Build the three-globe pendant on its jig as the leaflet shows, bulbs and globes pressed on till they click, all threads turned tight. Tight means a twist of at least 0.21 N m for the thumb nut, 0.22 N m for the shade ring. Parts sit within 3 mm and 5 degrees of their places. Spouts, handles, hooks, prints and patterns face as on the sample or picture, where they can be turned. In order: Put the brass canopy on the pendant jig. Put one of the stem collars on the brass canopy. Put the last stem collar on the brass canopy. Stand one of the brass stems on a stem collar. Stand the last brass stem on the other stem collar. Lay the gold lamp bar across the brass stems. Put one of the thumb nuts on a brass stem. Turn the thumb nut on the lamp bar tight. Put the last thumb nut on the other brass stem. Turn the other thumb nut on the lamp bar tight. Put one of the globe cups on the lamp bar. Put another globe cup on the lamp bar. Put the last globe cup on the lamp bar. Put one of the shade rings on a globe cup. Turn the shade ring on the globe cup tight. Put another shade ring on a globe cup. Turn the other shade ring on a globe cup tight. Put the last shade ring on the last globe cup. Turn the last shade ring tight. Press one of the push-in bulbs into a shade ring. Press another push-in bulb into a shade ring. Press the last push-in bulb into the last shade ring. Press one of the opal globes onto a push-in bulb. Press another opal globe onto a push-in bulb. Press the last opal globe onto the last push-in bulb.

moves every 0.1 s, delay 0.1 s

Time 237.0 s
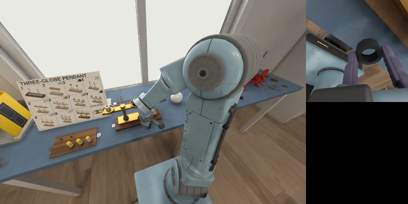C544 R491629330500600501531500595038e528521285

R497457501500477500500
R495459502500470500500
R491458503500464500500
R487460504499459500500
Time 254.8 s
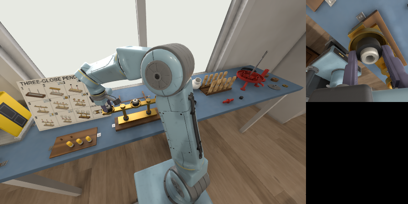C544 R438603337500600500530500595038e506528300

R493500506500552500500
R494500508500552500500
R495500509500553500500
R497500510500554500500
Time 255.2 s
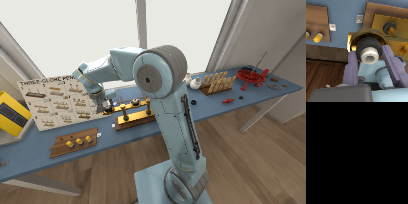C544 R435603340500600500589500546038e502529299

R499500510500555500500
R501500511500555500500
R503500510500556500500
R505500510500556500500
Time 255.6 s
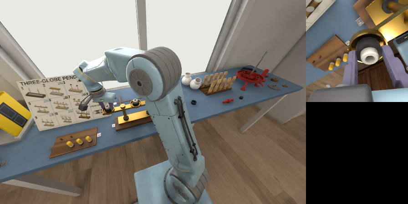C544 R435603343500600500594500466038e499530298

R507500509500555500500
R508500507500555500500
R509500505500554500500
R510500503500553500500
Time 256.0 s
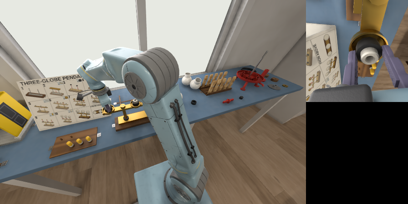C544 R437603346500600500539500408038e498530296

R510500502500554500500
R510500500500553500500
R509500498500553500500
R509500497500550500500
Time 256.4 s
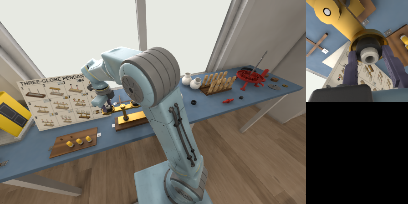C544 R441603346500600500461500408038e498529292

R507500496500541500500
R505500497500529500500
R503500498500514500500
R502500500500504500500
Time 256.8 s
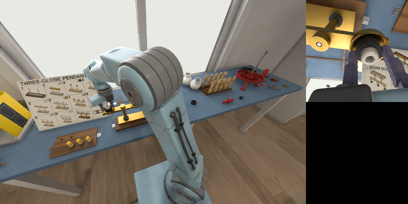C544 R443603345500600500419500441038e498528289

hold
hold
R501500500500499500510
hold
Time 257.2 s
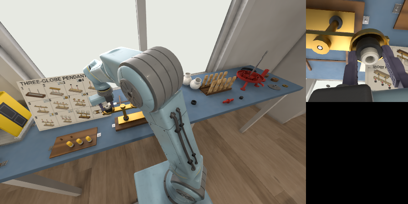C544 R443603345500600500418500442038e498528289

hold
R501500500
R500500501500497500500
R500499504500486500500
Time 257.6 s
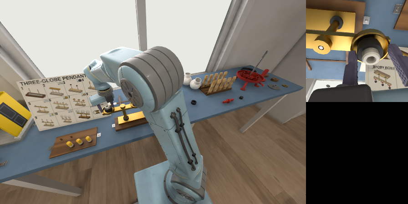C544 R443603345500600500420500441048e498528289

R499499506500473500500
R495500506500460500500
R492500505500451500500e500503513
R490500504500448500500
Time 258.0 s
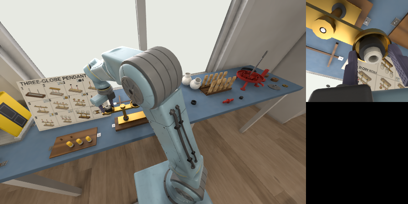C544 R441603347500600500463500407048e498529293

R490499502500447500500
R489500499500446500500
R489500497500445500500
R490501495500445500500
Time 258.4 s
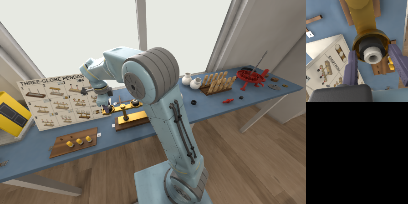C544 R437603347499600500542500409048e498530297

R491500493500444500500
R493500491500444500500
R495500490501444500500
R498500489501445500500
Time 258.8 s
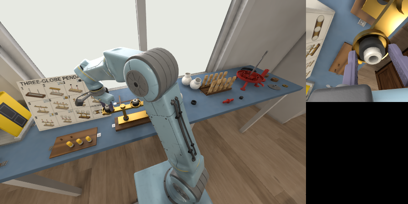C544 R434603344500600500596500471048e499530299

R500500489500445500500
R502500489500444499500
R504500490500444499500
R506500491500445500500
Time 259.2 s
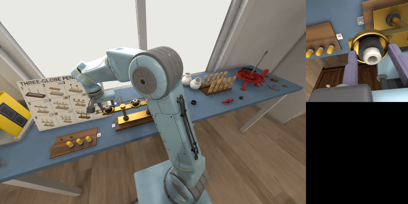C544 R434603339500600500586500552048e502529300

R507500493500447500500
R509500494500449500500
R509500495500449500500
R509500499500456500500
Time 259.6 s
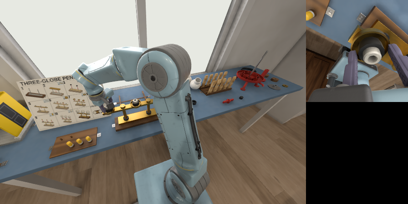C544 R438603336500600500524500597048e507528300

R507500502500466500500
R504500503500479500500
R501500502500492500470
hold
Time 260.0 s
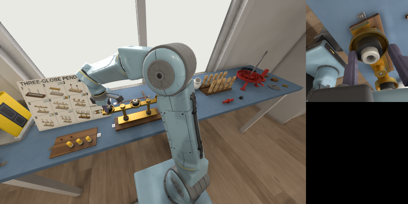C544 R440603337500600500490500600047e509528300

hold
hold
hold
hold
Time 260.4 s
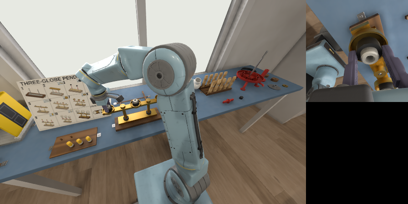C544 R440603337500600500490500600038e508528301

hold
R498500501500508500500
R496500501500520500500
R494500501500534500500
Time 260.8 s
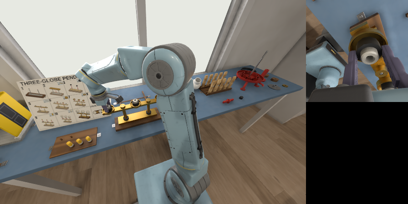C544 R439603337500600500504500600038e508528300

R493500503500545500500
R492500504500551500500
R493500506500554500500
R494500508500555500500
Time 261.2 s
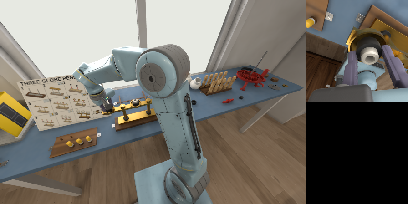C544 R436603338500600500569500572038e504529299

R495500509500554500500
R497500510500554500500
R499500510500555500500
R500500510500555500500
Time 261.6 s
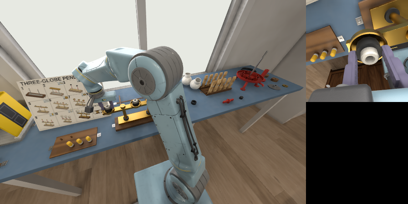C544 R435603342500600500600500499038e500530299

R503500510500554500500e497502500
R504500510500555500500
R506500509500555500500
R507500507500555500500
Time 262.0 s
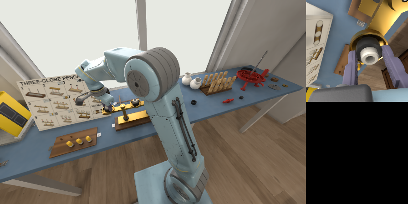C544 R436603345500600500568500427038e498530298

R509500506500554500500
R509500504500554500500
R510500502500554500500
R510500500500554500500
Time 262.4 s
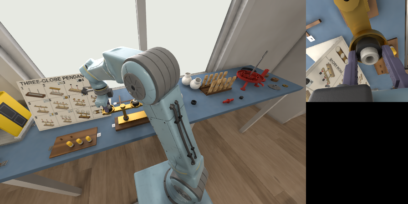C544 R439603346500600500495500400038e498529295

R508500499500547500500
R506500499500535500500
R504499499500520500500
R502499500500508500500
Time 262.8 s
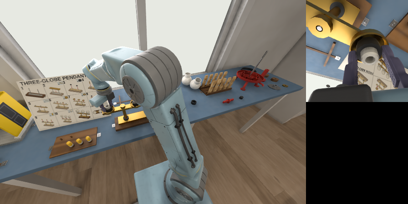C544 R442603346499600500446500416038e498528292

hold
hold
R501499501500502500511
hold
hold
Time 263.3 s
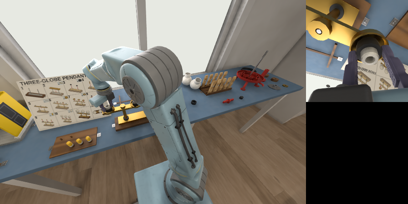C544 R442603346500600500445500417041e498528292

hold
R500501500
R501501502500499500500
R501500503500498500500
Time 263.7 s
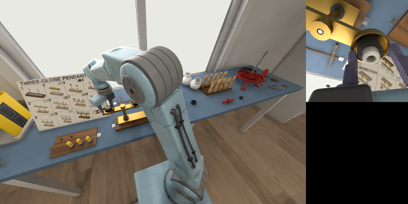C544 R442603346499600500444500417049e498528292

hold
hold
hold
hold
R500492500
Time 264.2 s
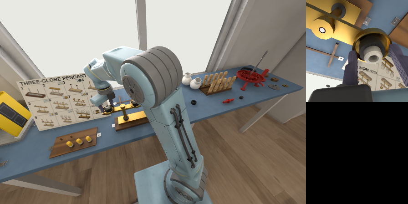C544 R442603347499600500445500416049e498528292

R502482500500499500500
R512473503500494500500
R524469508500487500500
R540471514500480500500
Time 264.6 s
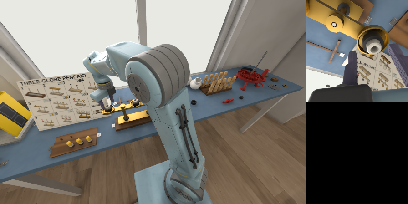C544 R448592348499600500454500411049e504526291

R553478518500475500500
R561487520500471500500
R562494520500469500500
R560501520500468499500
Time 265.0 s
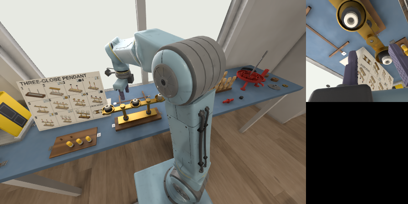C544 R472586356499600500494500400049e516523288

R558505519500467499500
R556508519500466500500
R555510519500466500500
R554513518500466499500
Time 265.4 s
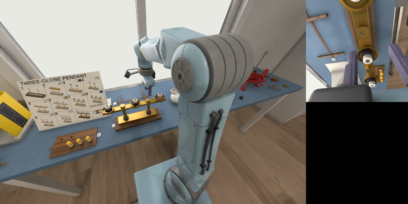C544 R497589364499600500543500410049e523522289

R553515517500466499500
R553517517500466500500
R552520518501465500500
R553522518501465499500
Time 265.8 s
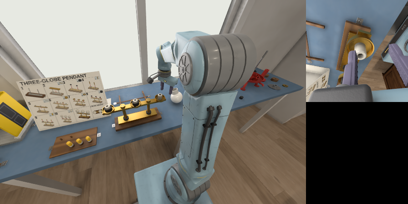C544 R520596372499600500582501443049e526523294

R554524518500465499500
R554527518500465500500
R555530518501465500500
R555533518501466500500
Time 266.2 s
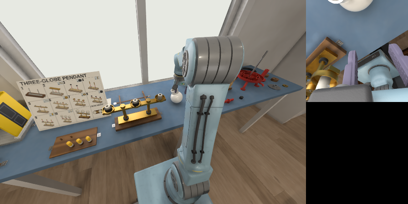C544 R544608379499600500600501492049e531526305

R553535518500468499500
R551537518500470499500
R547538516501475500500
R541537514501480500500
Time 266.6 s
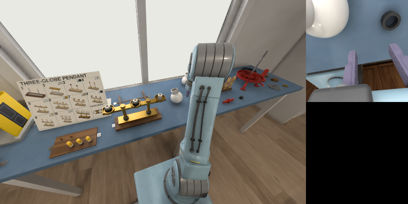C544 R566623386500600500594500535049e541533320

R528530510501488500500
R516521507
R507510503
hold
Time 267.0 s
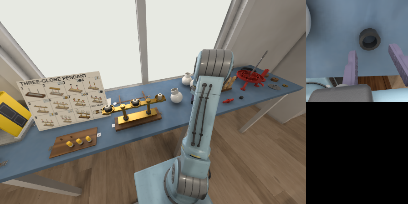C544 R575633389500600500589500545049e547538326

hold
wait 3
R499500500
hold
hold
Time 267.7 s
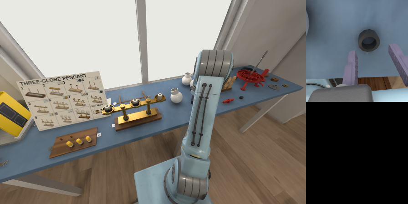C544 R575633389500600500589500545049e547538326

hold
R500508500
R501517500499501500500
R501520501
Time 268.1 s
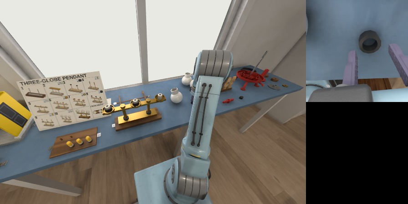C544 R575636389500600500590500545049e547539328

R501517501500501499500
R501510501
R502503501
hold
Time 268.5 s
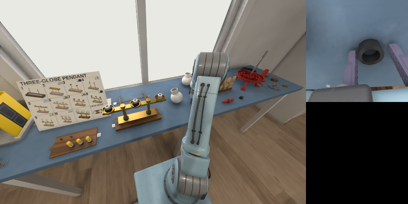C544 R576641390501600500590500544049e547541330

hold
R500500500500500500470
hold
hold
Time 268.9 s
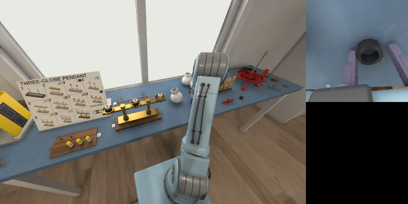C544 R576641390501600500590500544039e548541330

hold
hold
hold
hold
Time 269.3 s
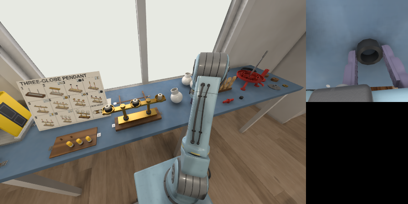C544 R576641390501600500590500544038e548541330

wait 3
R499493499500498500500
R497484498500495500500
R490471495500485500500
R481460492500474501500
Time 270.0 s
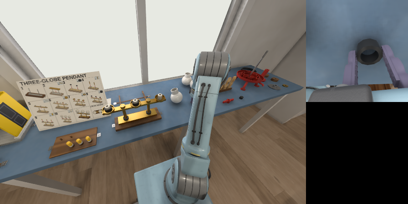C544 R575636389501600500587500549038e547538326

R474453488500463501500
R470451486500455500500
R467454486500452500500
R466458486500452500500
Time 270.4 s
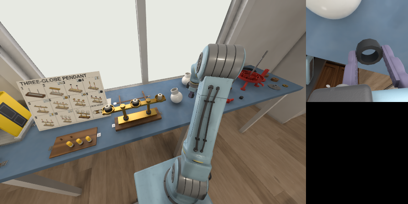C544 R563616384500600500545500589038e543529311

R465462485500451500500
R465465483500451500500
R462468483499451500500
R458471482499452500500
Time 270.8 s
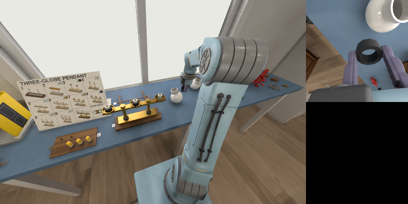C544 R548600377500600501473499596038e539524298

R453476480500452500500
R449482478500453501500
R449493478500459500500
R455505480499468500500
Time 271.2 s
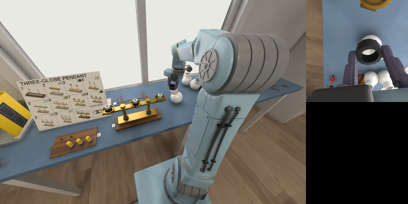C544 R527590368500600501417500556038e534521288

R469511486499481500500
R483511493500492501500
R494507498
hold
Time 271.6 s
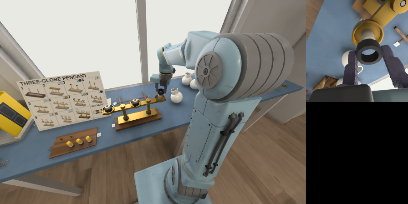C544 R515594363500600500406500534038e532521286

R500501500
hold
hold
hold
R500503500
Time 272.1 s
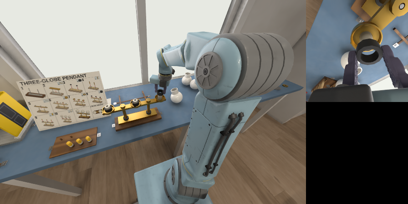C544 R515595363500600500406499534038e532521287

R500505500500500499500
R500507501
R500508501
R500510500
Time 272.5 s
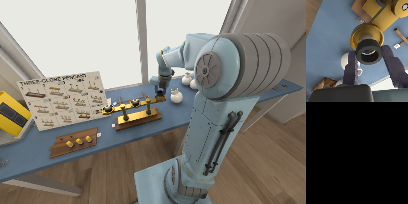C544 R515598363501600500406500534038e532521288

R500512500
R500512500
R500509500
R500505500
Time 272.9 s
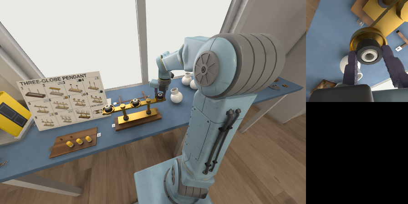C544 R515602363500600500406500534038e532521289

hold
hold
R499501498500515500500
R497501496500532500500
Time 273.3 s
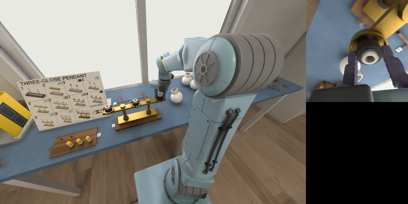C544 R515603363500600500409500542038e532521289

R495501495500541500500
R494501495500545500500
R493501496500547500500
R492501497500548500500
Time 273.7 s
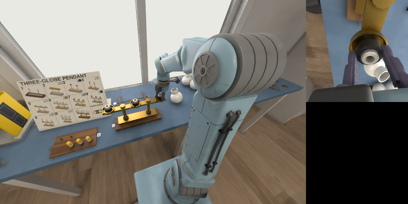C544 R513603361500600500453500588038e531521288

R492501498500548500500
R492501500500548500500
R492501501500547500500
R492501502500548500500
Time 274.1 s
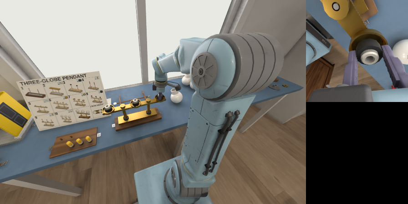C544 R509603360500600500523500597038e530521288

R492501504500549500500
R493501505500550500500
R494501506500550500500
R495501507500549500500
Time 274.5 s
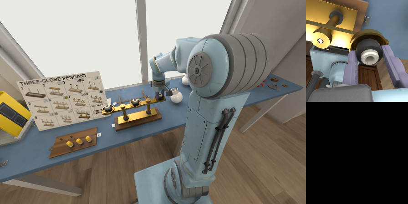C544 R507603362500600499582500557038e529522290

R497501508500551500500
R498501508500551500500
R500501508500551500500
R501501508500552500500
